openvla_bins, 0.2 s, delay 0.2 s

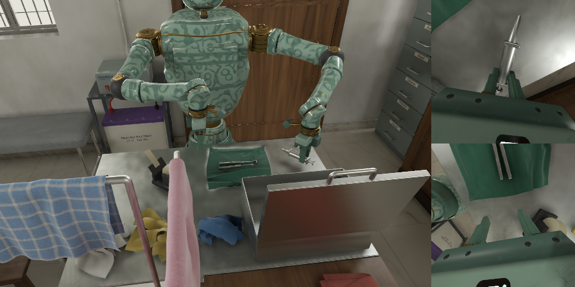R -56 -6 1124, 3 81 59, 3 59 -81, 60. L 344 55 1149, 3 81 59, 67 -46 59, 22. Base. Camera 769, -3 -81 -59

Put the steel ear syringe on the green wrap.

128 128 128 128 128 128 140 112 127 126 127 116 119 29 128 128 128
